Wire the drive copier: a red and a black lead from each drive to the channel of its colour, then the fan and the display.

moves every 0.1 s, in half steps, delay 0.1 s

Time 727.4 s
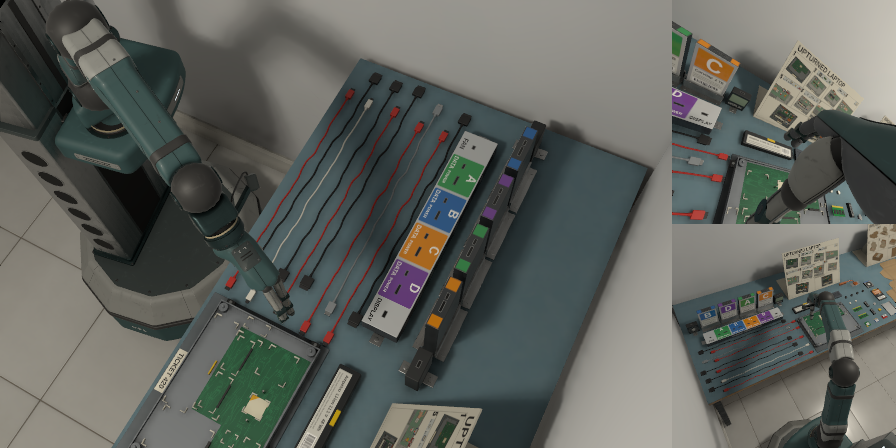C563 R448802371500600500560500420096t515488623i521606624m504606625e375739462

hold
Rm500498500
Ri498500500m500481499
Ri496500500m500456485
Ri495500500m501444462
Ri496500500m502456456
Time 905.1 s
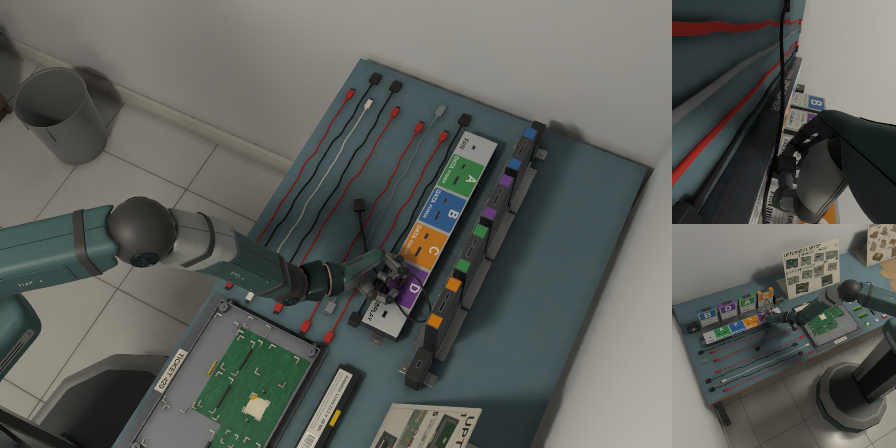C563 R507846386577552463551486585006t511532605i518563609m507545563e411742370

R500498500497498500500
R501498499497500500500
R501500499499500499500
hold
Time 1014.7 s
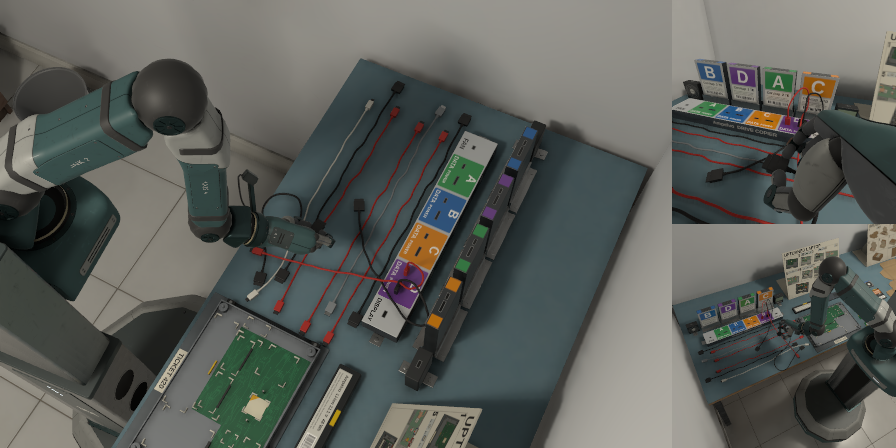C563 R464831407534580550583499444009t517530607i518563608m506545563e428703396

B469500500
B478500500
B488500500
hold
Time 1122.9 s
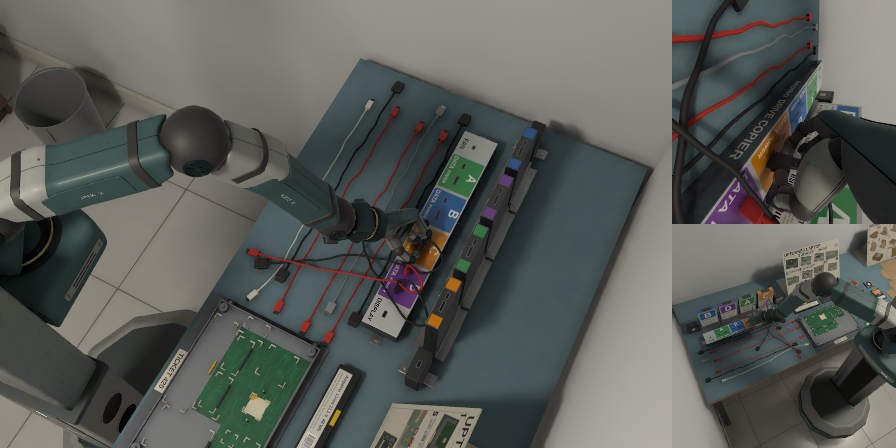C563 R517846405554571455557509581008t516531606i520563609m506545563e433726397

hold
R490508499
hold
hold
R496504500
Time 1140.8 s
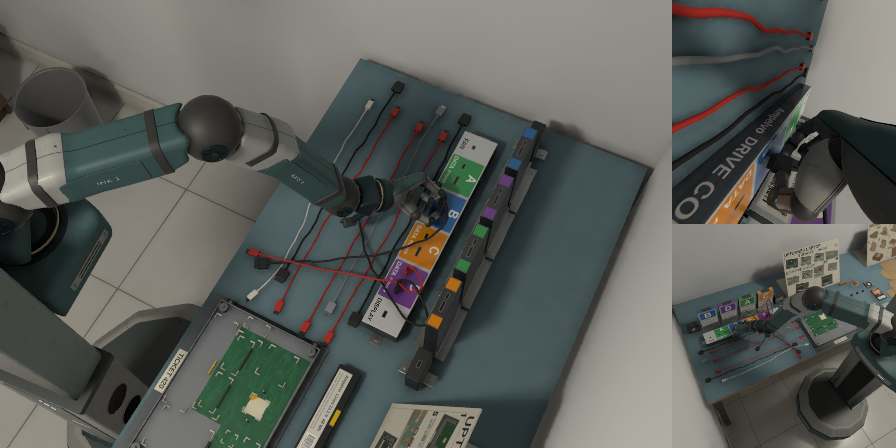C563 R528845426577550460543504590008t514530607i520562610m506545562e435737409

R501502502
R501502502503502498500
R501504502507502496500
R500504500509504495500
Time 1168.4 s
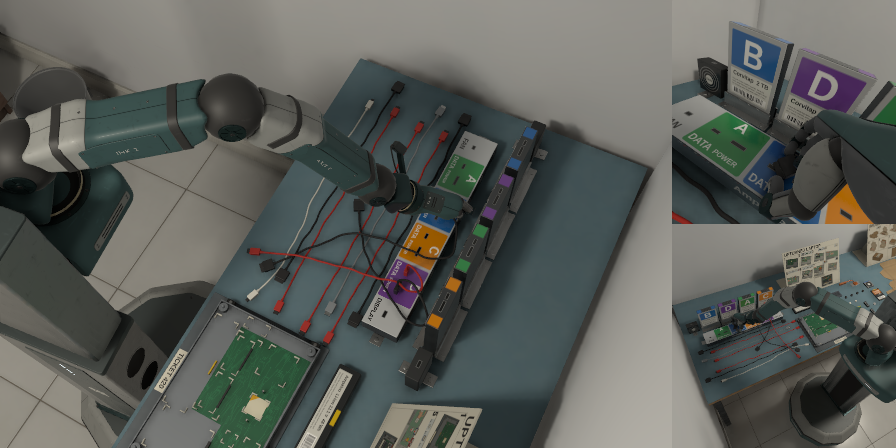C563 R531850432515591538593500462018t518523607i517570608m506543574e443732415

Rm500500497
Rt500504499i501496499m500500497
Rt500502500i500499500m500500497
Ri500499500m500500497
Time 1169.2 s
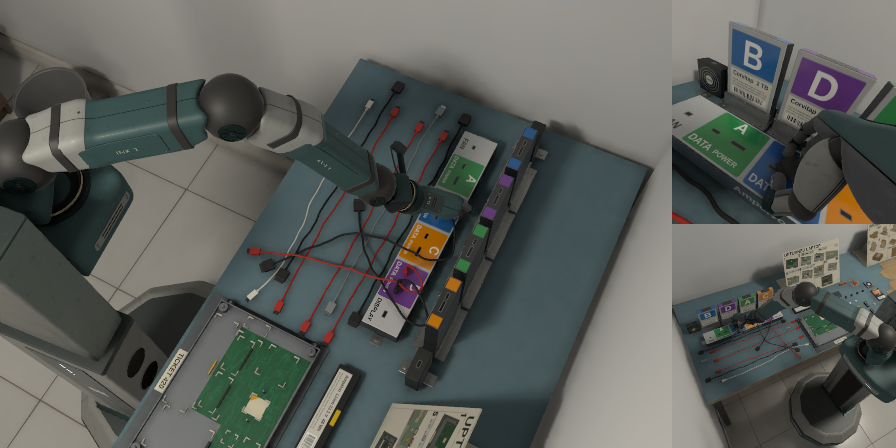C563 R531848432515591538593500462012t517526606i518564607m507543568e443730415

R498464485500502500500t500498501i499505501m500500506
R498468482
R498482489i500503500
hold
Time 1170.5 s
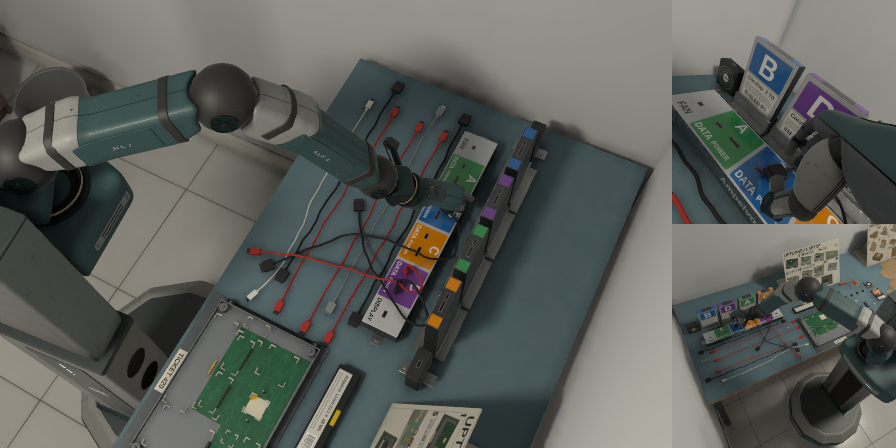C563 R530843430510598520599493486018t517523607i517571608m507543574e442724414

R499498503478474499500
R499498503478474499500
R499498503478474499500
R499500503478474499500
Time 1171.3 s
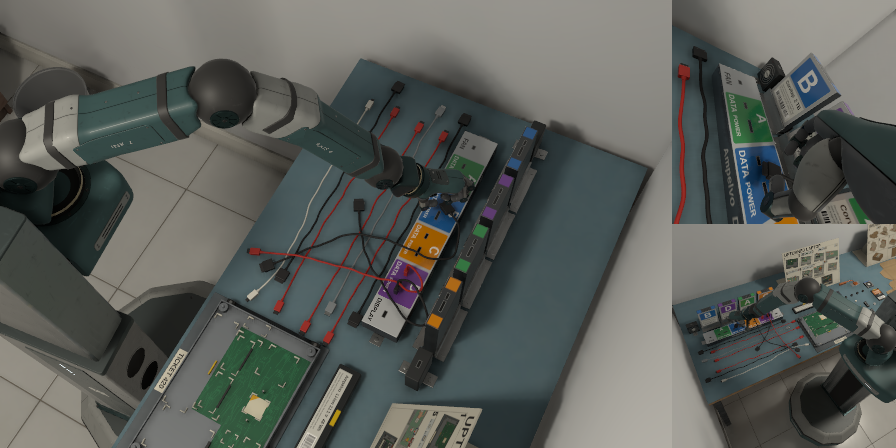C563 R530842430510599490596493527018t517523607i517571608m507543574e442724416

R503496501478474499500
R503496501478474499500
R503496501480474498500
R501498502487484498500
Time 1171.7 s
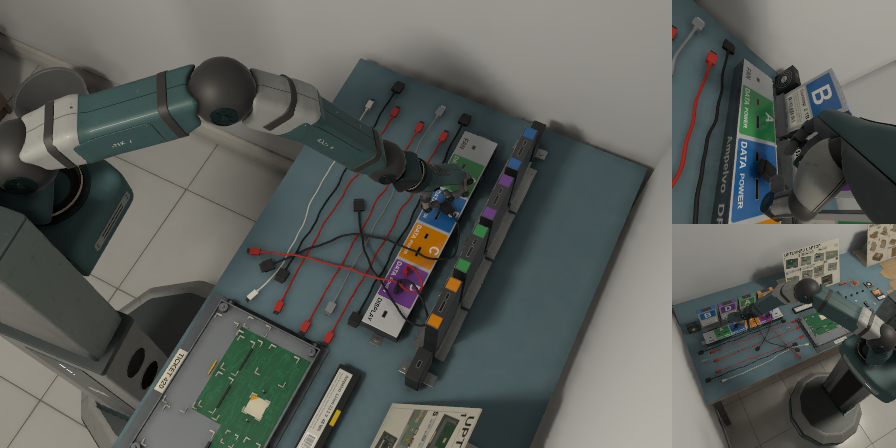C563 R531841429514596477589498546018t517523607i517571608m507543574e442724417

hold
hold
R502518496
R505536492
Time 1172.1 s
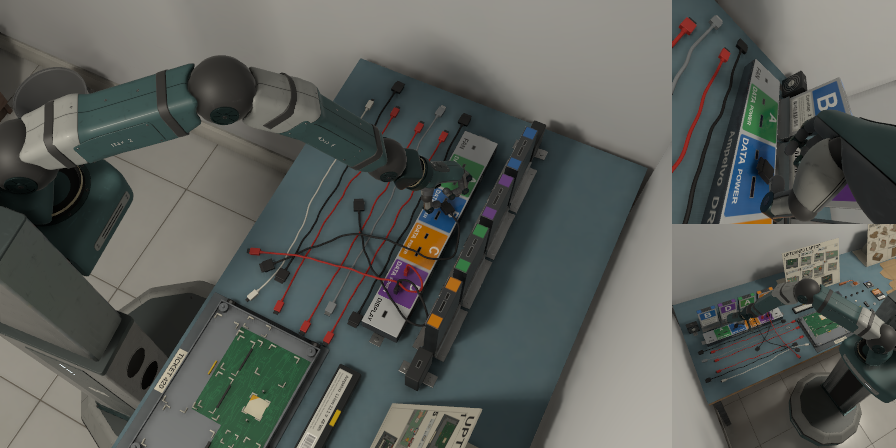C563 R531841429516595474586500550018t517523607i517571608m507543574e442725417

R505538490498500501500
R505528492
R500516496
hold
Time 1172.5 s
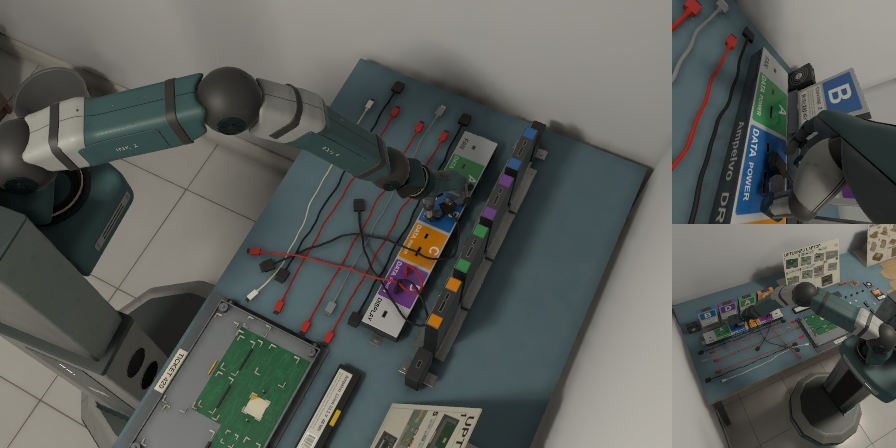C563 R532848428515595473586501550018t517523607i517571608m507543574e443731417

hold
R500500500t500505500i500495500
hold
Ri500495500
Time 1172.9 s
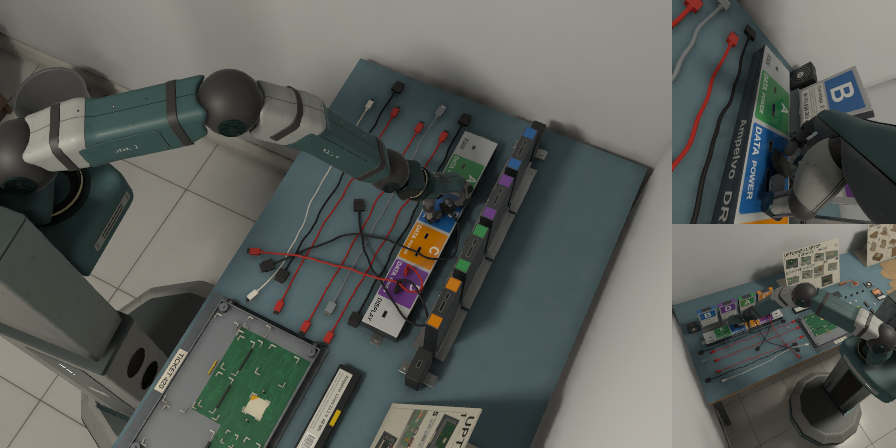C563 R532849427515595473586501550014t517526607i517567608m507543574e443731416

Ri501495500
Ri501495500
Rt500502500i500497500
Rt500499499i500499499
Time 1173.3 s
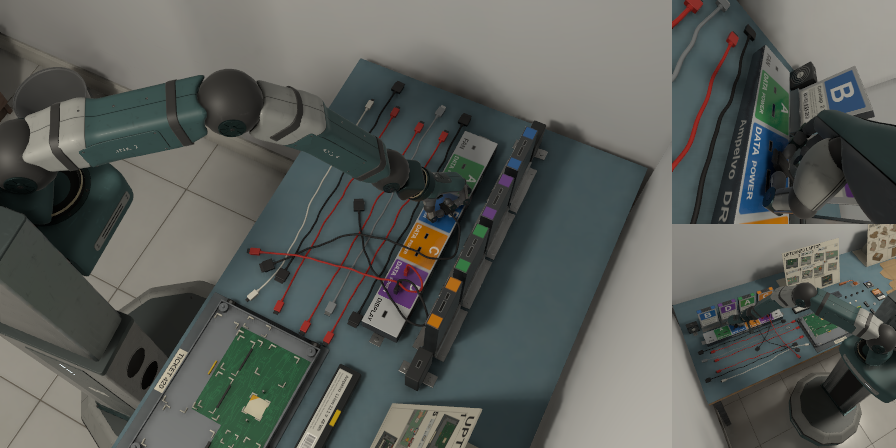C563 R532849427515595473586501550010t517528607i518563608m507543574e443731416

Rt500501498i500499498m500500497
hold
Rt501503499i501497499m500500497
Rm500500497
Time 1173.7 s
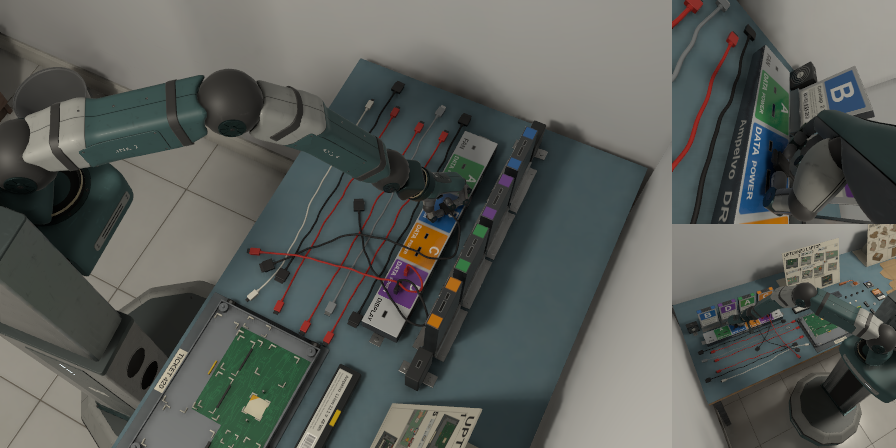C563 R532849427515595473586501550010t517528606i518563607m507543571e443731416

Rm500500497
Rm500500497
Rm500500497
Rm500501498
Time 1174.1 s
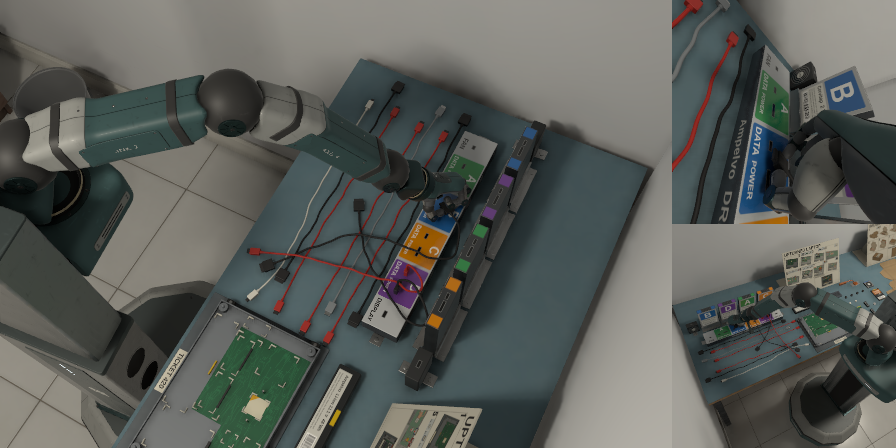C563 R532849427515595473586501550009t518529606i518563608m507544567e443731416

hold
R500500500502502499500
R502500499509512504500
R501500497517522508500
R501500497520528509500
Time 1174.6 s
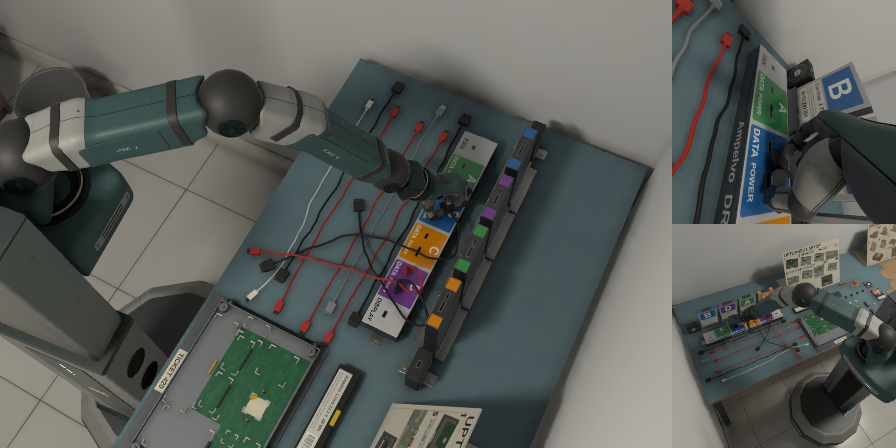C563 R532849428511597478590500543009t518529606i518563608m507544566e443731416

R501500497521530508500
R501500497521530508500
R500502496522530505500
R500502496521530503500
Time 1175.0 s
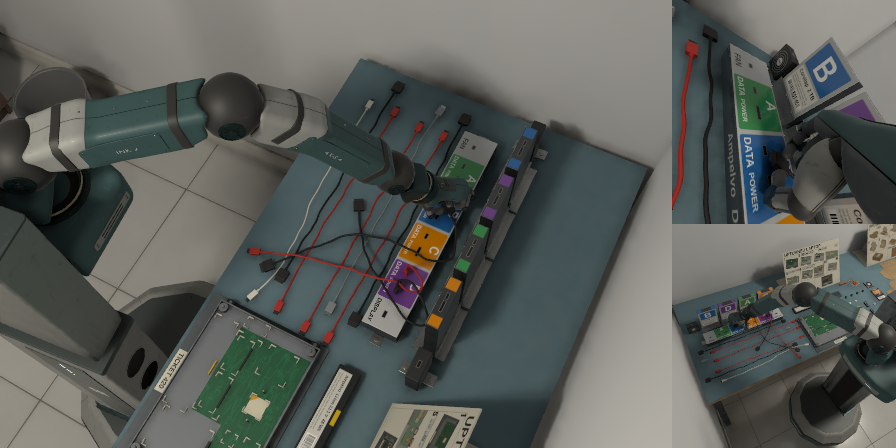C563 R531849428502600492598500522009t518529606i518563607m507544566e443732415

R499502498521530503500
R499502498523530502500
R499502498523532502500
R498502497522530501500
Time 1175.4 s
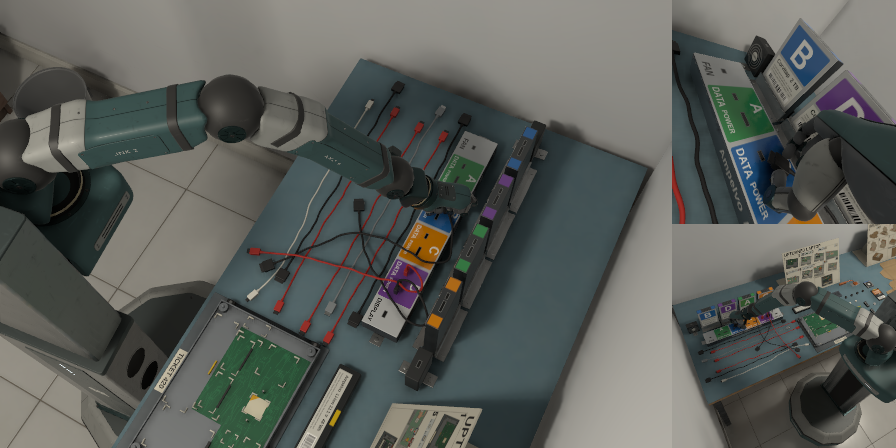C563 R531849428500600509600500499009t518529606i518563607m507544566e443731414

R498502497522530498500
R498502497523530495500
R498502497523528495500
R498502497523528495500
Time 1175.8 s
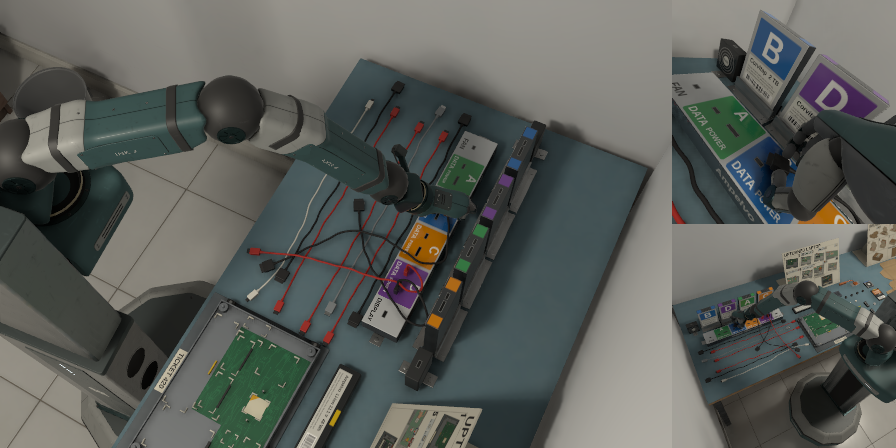C563 R531849428506597525597500477009t518529606i518563607m507544566e443731413

R498504497524528492500
R499504498525528491500
R499504498524526490500
R496504498524524490500
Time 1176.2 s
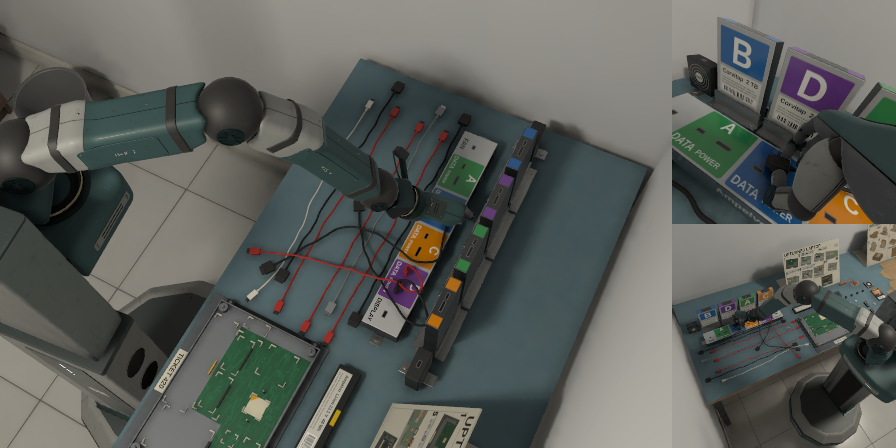C563 R531849428519590539591500458009t518529606i518563607m507544566e444731413

R496506498525524487500
R497506499526522484500
R496506500524520485500
R496506500515512491500
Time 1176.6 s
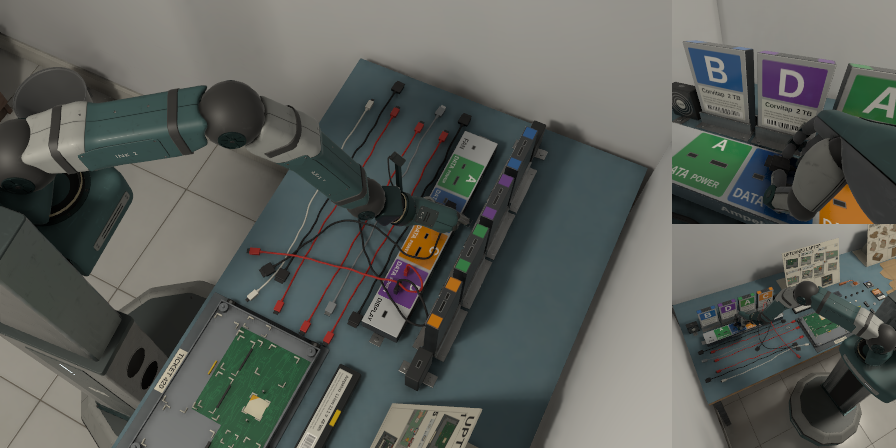C563 R532849428535579550583500444009t518529606i519563607m507544566e444733412

hold
hold
R498506501501500502500
hold
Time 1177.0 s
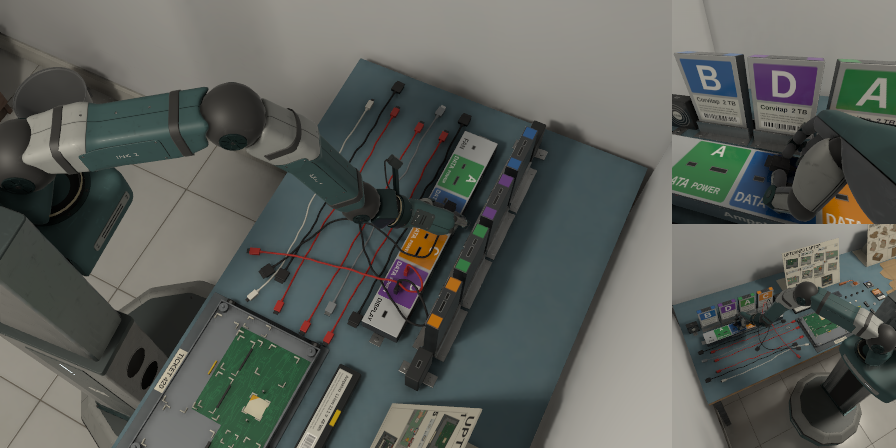C563 R532848428537577552581500442009t518529606i519563607m507544566e444734412

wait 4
Rt500502499i500496499m500500501
hold
Rm500499502
hold
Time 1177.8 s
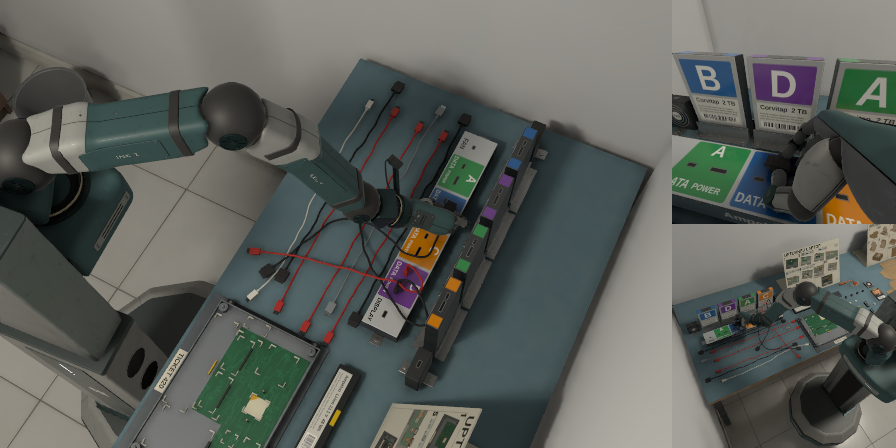C563 R532848428537577552581500442009t518530606i518563607m507543568e444733412

Rm500500502
Rm500500501
hold
R498502501
R497488499
R496470498
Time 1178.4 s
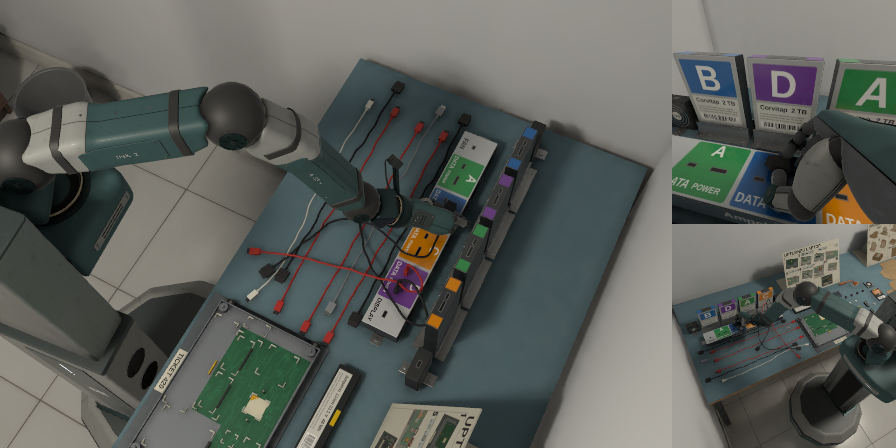C563 R531848428537577552581501442008t518530606i518564608m507544569e444732412

R498446497i501495498
R497432499t500502499i501494497m500500499
R500418514500498500500m500500497
R507412534501496502500
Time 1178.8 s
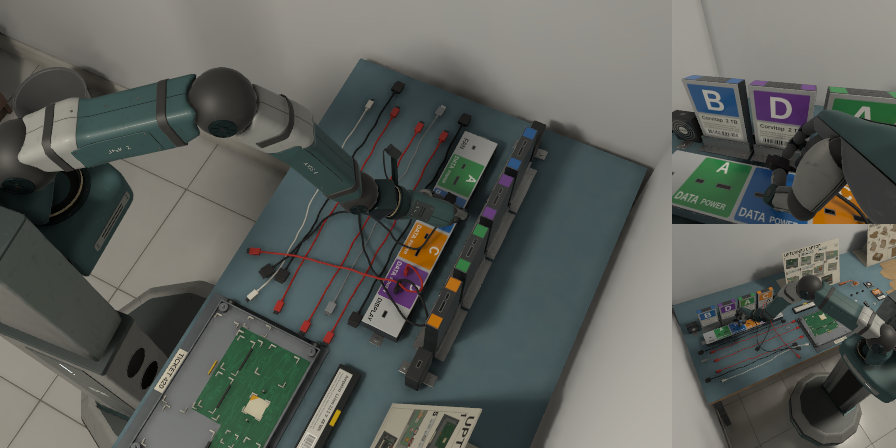C563 R531834428537577552581500442008t518530606i518563608m507544568e441720412

R518412545501494502500i501494497m500500497
R533422545499494503500m500500497
R559438531498494501500
R584456514t500503499i501493497m500501498
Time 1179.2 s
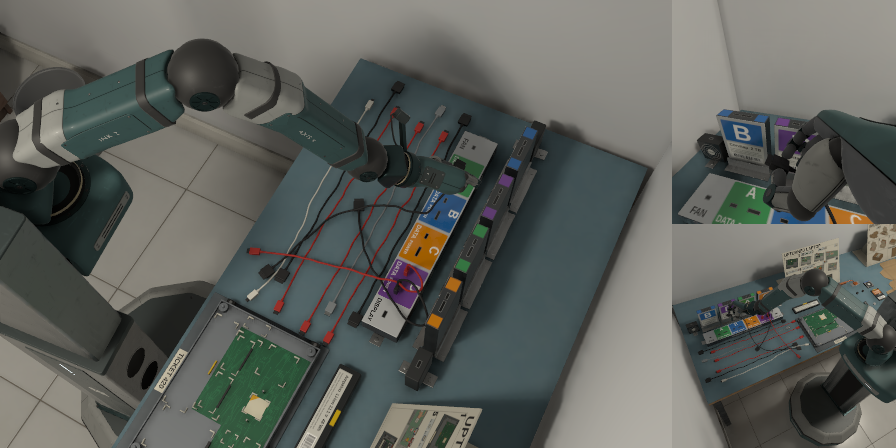C563 R538817437534578553584501445008t518530606i518563608m507544564e438712415

R594470496498500501500
R590480486497500502500t499503499m500501499
R570496485497500499500t499504498i501492496
R550514486497500499500t499506497i501491495
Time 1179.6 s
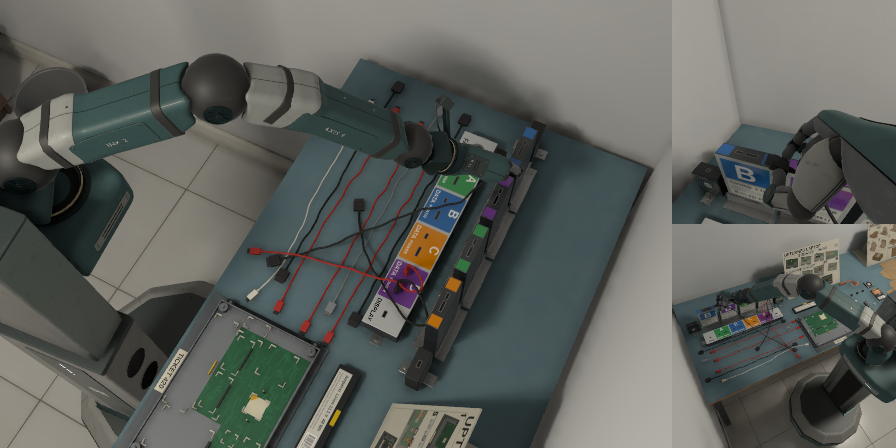C563 R556813435533579552584501445009t518530606i518563608m507545563e442723414

R527528490t500507497i502490495
R508530495t499503499i501494497m500500499
R501520497t499502499
R499508498501500497500
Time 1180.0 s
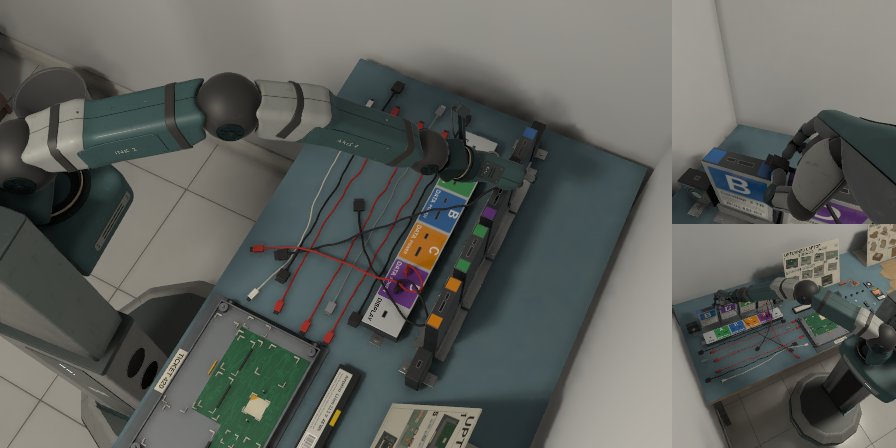C563 R560819434533580551584500445009t518530606i518563608m507545562e443730414

hold
hold
hold
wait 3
R500506500493494504500t499501499i501495497
